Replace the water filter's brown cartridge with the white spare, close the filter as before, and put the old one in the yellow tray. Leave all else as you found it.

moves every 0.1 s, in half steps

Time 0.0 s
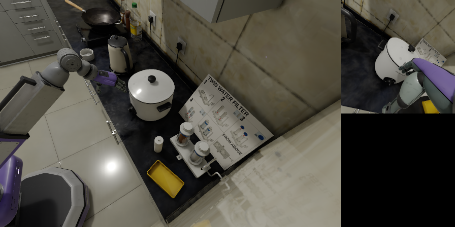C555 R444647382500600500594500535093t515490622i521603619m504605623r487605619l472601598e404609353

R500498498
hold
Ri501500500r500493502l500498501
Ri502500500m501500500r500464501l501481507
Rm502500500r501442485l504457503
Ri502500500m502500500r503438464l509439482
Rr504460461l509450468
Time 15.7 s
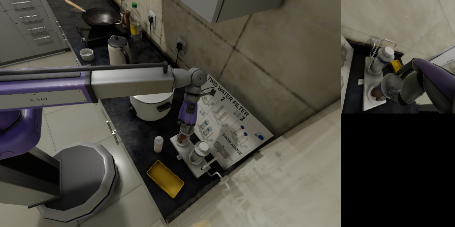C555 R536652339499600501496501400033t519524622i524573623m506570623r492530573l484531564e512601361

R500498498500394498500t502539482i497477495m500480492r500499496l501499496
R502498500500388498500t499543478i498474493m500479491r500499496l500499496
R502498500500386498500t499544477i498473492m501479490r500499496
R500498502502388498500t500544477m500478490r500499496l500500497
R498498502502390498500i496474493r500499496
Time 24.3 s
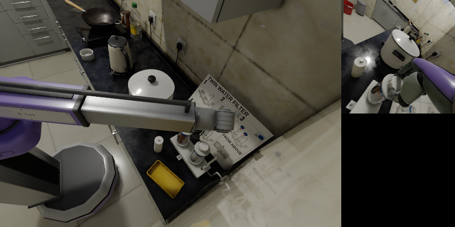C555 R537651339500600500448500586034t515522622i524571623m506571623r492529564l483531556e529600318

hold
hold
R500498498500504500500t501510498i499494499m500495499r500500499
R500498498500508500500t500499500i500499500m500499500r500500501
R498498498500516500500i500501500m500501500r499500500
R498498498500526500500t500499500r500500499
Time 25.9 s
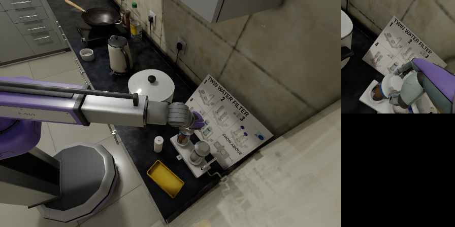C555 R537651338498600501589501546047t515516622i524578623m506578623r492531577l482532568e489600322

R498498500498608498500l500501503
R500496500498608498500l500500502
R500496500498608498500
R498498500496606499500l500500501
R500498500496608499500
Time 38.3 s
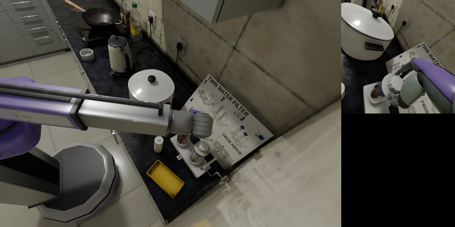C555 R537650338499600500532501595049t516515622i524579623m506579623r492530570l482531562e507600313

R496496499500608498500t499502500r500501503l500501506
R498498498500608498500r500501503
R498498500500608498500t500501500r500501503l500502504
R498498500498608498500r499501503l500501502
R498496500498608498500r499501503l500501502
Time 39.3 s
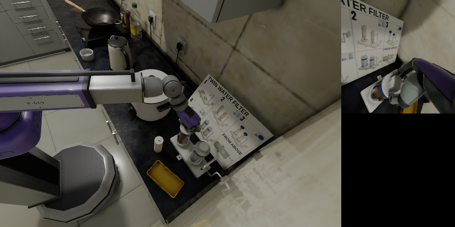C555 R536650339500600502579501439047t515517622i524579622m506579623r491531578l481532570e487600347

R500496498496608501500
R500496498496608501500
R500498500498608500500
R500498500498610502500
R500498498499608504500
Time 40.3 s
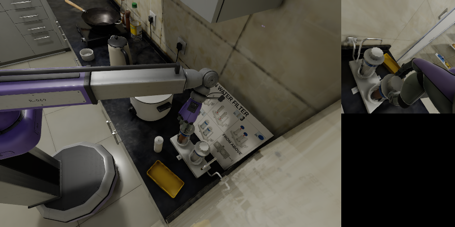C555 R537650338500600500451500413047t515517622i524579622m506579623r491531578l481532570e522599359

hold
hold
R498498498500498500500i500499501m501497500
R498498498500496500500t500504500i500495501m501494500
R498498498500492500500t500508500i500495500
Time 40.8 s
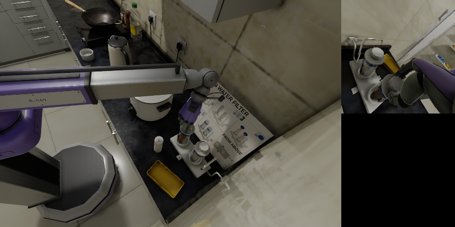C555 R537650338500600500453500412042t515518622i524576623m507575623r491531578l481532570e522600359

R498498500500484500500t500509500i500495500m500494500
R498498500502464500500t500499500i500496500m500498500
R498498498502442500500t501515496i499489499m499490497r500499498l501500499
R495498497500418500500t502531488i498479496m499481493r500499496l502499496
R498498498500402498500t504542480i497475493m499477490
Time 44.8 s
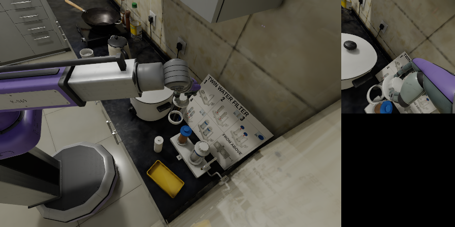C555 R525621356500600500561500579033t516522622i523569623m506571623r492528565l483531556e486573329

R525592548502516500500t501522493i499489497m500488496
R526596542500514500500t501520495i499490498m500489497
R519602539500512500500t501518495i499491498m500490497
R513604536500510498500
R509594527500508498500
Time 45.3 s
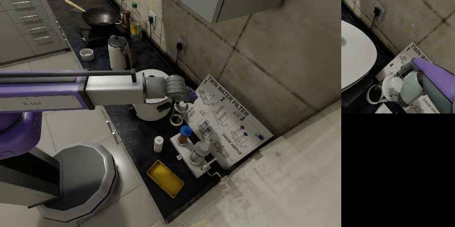C555 R530647367499600500570500572033t515521622i524569623m507571623r492528565l483531556e488595340

R503576518
R501556508
R498538502t501520495
R500518498
R498506498
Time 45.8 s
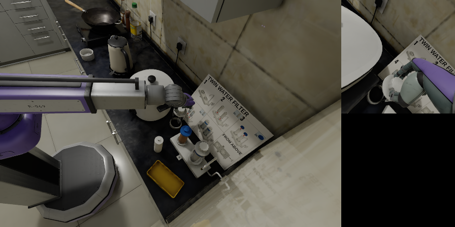C555 R530658369500600500570500571033t515521622i524569623m507571623r492528565l483531556e489606343

hold
R500500498
hold
Rt501514497i499493499m500492498
Rt500505499i500498499m500497499r500500499
Rt500499500i500501500m500501500r501500500l501500500
Rr499500500l500500499
R500498498i500501500m500501500r499500500l499500500
Rt500499500i500501500m500501500l500500501
Rt500497500i500503500m500503500l500500501
Rt500494500i500508500m500507500r500500503l500500502
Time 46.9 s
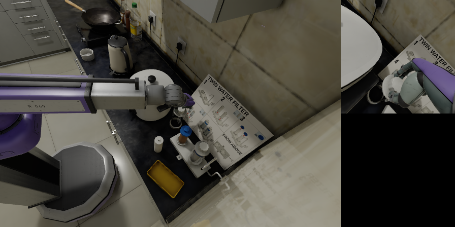C555 R530658368500600500570500571039t515519622i524571623m507574623r491528565l483531556e489606343

R498494498t500499500i500504500m500502500r500501505l500500502
R498472498500502500500t500498500i500505500m500503500r500501505l500500508
R500448498502504502500t500496500i500505500m500504499r500502508l500501507
R499446494507514507500i500506500m500506499r500502507l500501507
R500454488514524512500t500497500r500501503
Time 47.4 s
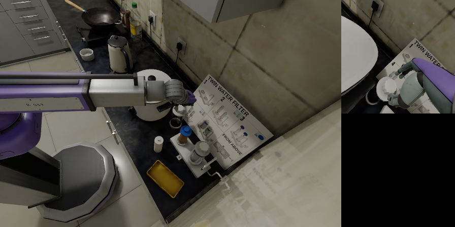C555 R530650368498600502573500568053t515513622i524580623m507581623r491530575l483531564e489600342

R498464480519532515500r500501503l500501506
R497466472519534515500
R495470464521534512500
R494472458520532510500l500501502
R491476451522532510500m500499500
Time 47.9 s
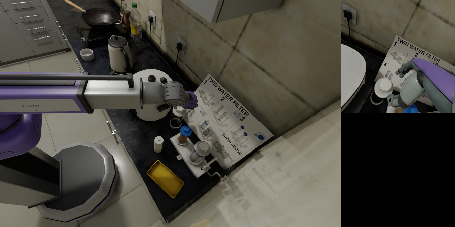C555 R530642362490597521590500544056t515512622i524582623m507583623r491531578l482532569e486595334

R490480445522532508500
R488488437521534506500l500500501
R487494431521534506500
R484502426523534506500
R486510425523532504500
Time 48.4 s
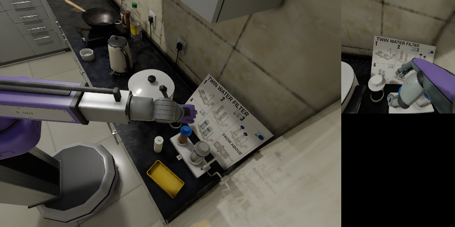C555 R527639346493590543599500516055t515512622i524582623m507582623r491531578l482532570e479597319

R488520425523532502500
R491530428522532500500
R496538434524534500500
R499546441524534498500
R503554451522534496500
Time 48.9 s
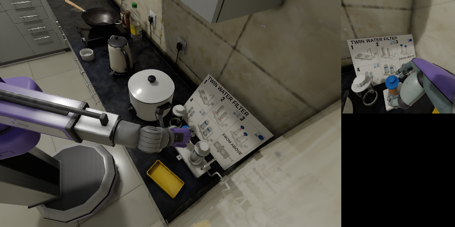C555 R526647329508579561599500487055t515512622i524582623m507582623r491531578l482532570e470608304

R508558464522532496500
R513562481521534494500
R516562501519532492500
R518558521515524493500
R521552537509516496500
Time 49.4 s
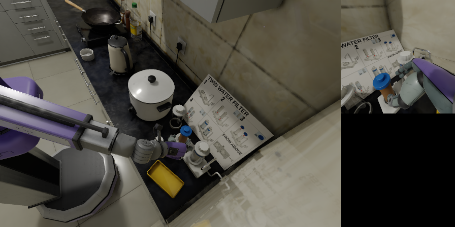C555 R531662327529566570592500461055t515512622i524582623m507582623r491531578l482532570e466626305

R522548545
R521542547
R515534538
R511524528
R505514515
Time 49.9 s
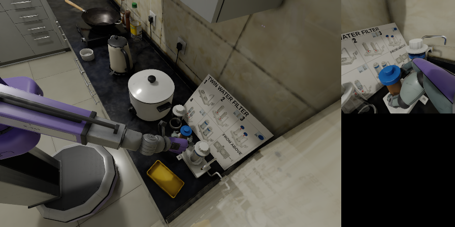C555 R536672337532564570591500458055t515512622i524582623m507582623r491531578l482532570e470635314

hold
hold
hold
Rt500504500i500497500m500497500
R500498500t500505500i500496500m500495500
Ri500496500
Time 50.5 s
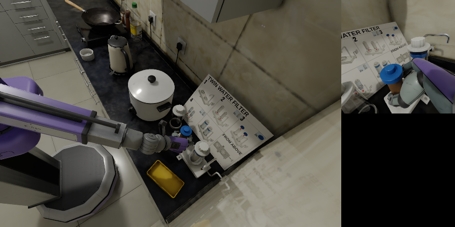C555 R536673337532565569591500458049t515515622i524580623m507579623r491531578l482532570e470636314

Ri500495500m500495500
Ri500495500m500495500
Rt500501500i500495500
Rt500502500i500494500m500499500
Rt500503500i500494500m500501500
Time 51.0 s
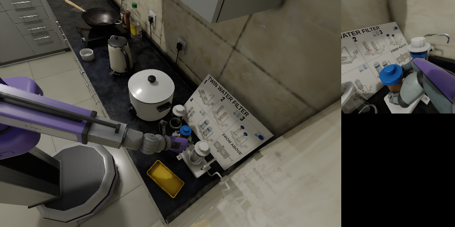C555 R536673337532565569591500458041t516518622i524573623m507574623r491531578l482532570e470636314

Rt499504500i500498500
Rt499501500i499498500m499500500
Rt500508498i499494499m499495499r500500498l500500499
Rt501516496i499489498m499491498r500499496l501499497
Rt502521494i498486497m500489497l502499496
Rt502521494r500499496l502499496
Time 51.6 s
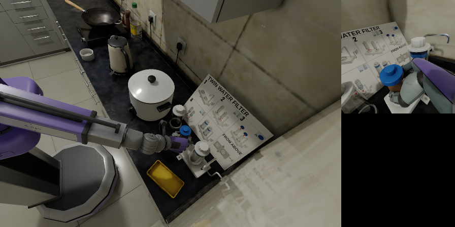C555 R536673337532565569591500458036t515520622i524571623m506572622r492531576l483531567e470636314

R498490500t502522494i498486498r500499496l502499496
R498476500r500499496l501499496
R494456501502496500500r500499496l501499496
R488438502502488500500r500499496l501500497
R469430506500478500500t504522494r500499496l500500497
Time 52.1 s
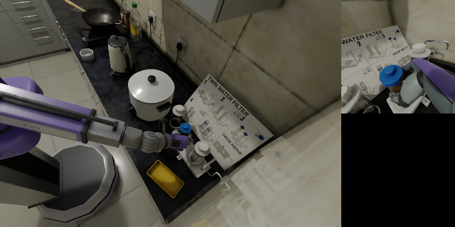C555 R535666338529564571592501461036t514520622i524570623m506572622r492529571l484530561e469630314

R444434514500468500500
R420448521502464500500r500499496l500500498
R409464523502462500500
R402482522500460500500t504522494r500500496l500501499
R404496520500460500500
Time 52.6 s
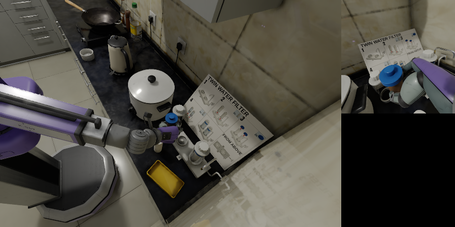C555 R515654343507565576600500490036t514520622i524570623m506572622r492528567l483530558e459620309

R409508515502460500500
R412516510502460500500
R418520507502460500500r500501497l501500500
R419524503500460502500
R419530501500460502500
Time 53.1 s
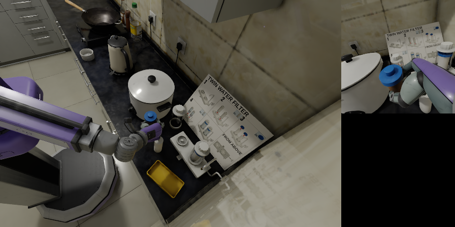C555 R492659345482564574597500524036t515520622i524570624m506572622r492529565l483531557e451623305

R416534499500460502500
R418544499500460500500
R420556498500464500500
R436562498500474502500
R463560499500486502500
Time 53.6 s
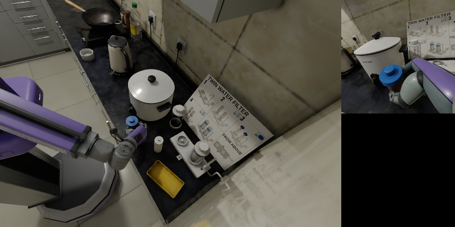C555 R472671345461564566586500551036t515520622i524570623m506572622r492529564l483531556e446633302

R484552499
R496538499
R498522498
hold
hold
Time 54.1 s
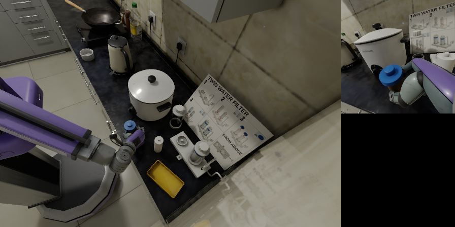C555 R470679345459564565585500553036t515520622i524570624m506572622r492529564l483531556e446640301

R500498500
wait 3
R500500500
Rt505522494
hold
hold
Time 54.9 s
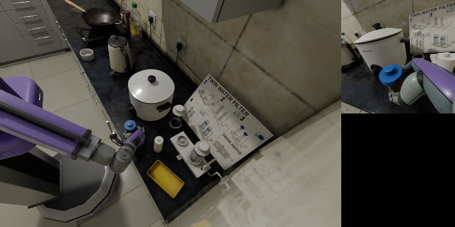C555 R470680345459564565585500553036t516520622i524571624m506571622r492529564l483531556e446640302

Rt501512498i499493499m500496499r500500499
R502498498t499500500i501500500m500501500r499500500l500500499
Rt499500500i500501500r499500500l499500500
Rt499500500m500501500r500500499l500500501
R500498500t499500500i499501500m500501500r501500500l501500501
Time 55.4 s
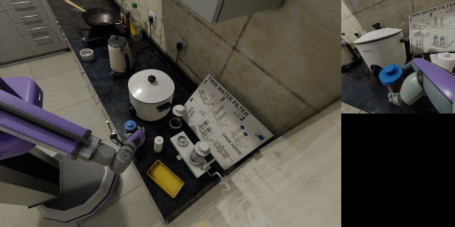C555 R470680345459564565585500553040t516518622i524572624m506573622r492529564l483531556e446640301

Rt500499500m500502500l501500500
Rt500496499i500505499m500505500r500500501l501500501
R500496498t499492499i500510499m500509500r499500503l500500503
R509484484i500510499m500508500r499501509l499500509
R519468468t499497500i500506500l499500506
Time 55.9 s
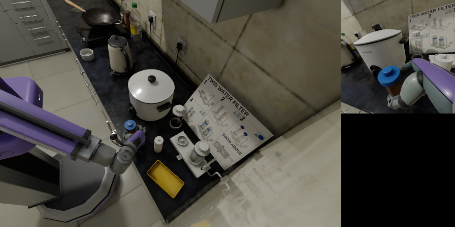C555 R472678343459564565585500553056t515511622i524582623m506582622r492529570l483530562e447639301

R528454454500498498500t500501500r499501506l499501509
R531448449498498498500r499502505l500502507
R534450455486498492500
R532456466477496484500r500501503
R534460477470494479500
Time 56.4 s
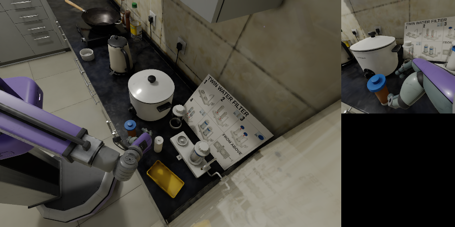C555 R480666332463574556583500555055t515513622i524583623m506583622r491531578l482532569e453627294

R538464485470492479500l500500502
R541470490470494479500
R546474496470494479500
R548478497469494477500
R549482499471494477500
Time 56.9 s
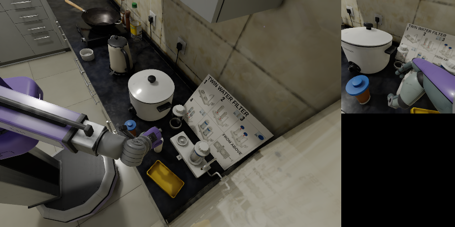C555 R492660329476592531580500560055t515513622i524583623m506583622r491531578l482532571e459613299

R545488500471494477500
R541490503471494477500
R537494503471494475500
R535496504471494475500
R531496502476496480500
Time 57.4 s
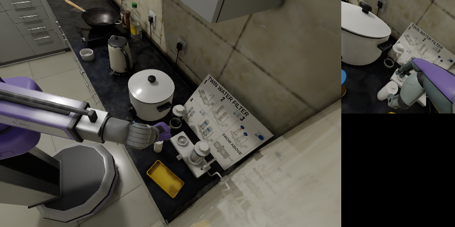C555 R503659329495600506576500565055t515513622i524583623m506583622r491531578l482532571e462608308

R527496503483498485500
R516498501490498492500
hold
R500498500500500498500
hold
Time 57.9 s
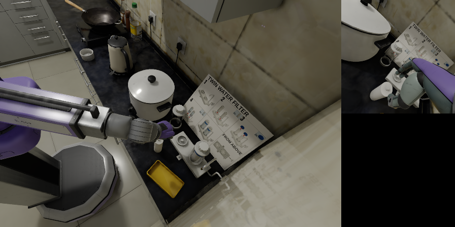C555 R506658329500600500576500565055t515513622i524583623m506583622r491531578l482532571e463607311

hold
R494520499
R491540498t500505500i500497500m500497500r500500498l501500499
R492552499t500500501i500499500m500499500r500500499l500501500
R496550501t500504500i500498500m500498500
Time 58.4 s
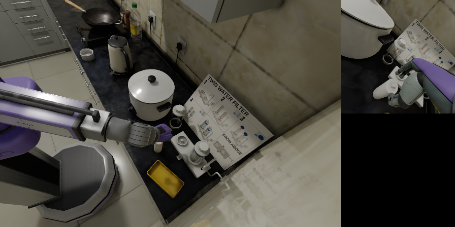C555 R505666329500600501576500565052t515514622i524581623m506581622r491532578l482532570e462612311

R498544500t500499500i500501500m500501500
R500532498t500499500i500501500
R500516498i500501500l501500501
Ri500499500
Ri500499500
hold
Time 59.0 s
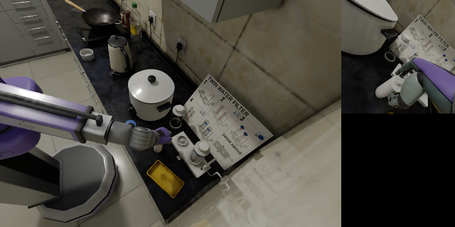C555 R505672329500600500576500565053t515513622i524581623m506582622r491532578l482532571e462618311

hold
Rt500504500i500497500m500497501
Rt500505500i500495500m500496501
Rm500496500
Ri500495500m500495500
Ri500495500m500494500
Ri500495500
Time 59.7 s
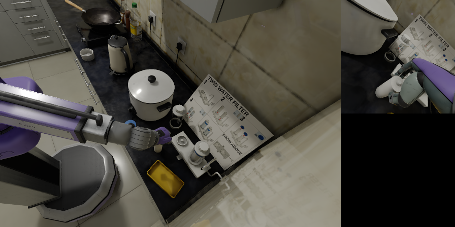C555 R505672329500600500576500565042t515518622i524574623m506575623r491532578l482532571e462618311

Rt500502500i500494500m500495500
Rt500504500i500494500m500494500
Rt500501500i500499500
Rt500502500i500498500m500499500
Rt500511497i499494499m500496498r500499498l501500499
